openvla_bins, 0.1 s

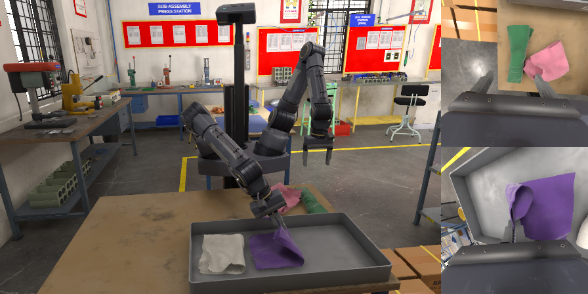R 205 268 960, 51 84 20, -86 49 14, 3. L 417 69 1238, 2 95 32, -100 5 -7, 90. Base. Camera 665, -3 -95 -32

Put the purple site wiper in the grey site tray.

123 131 129 129 129 125 1 128 128 128 128 128 128 208 128 128 128
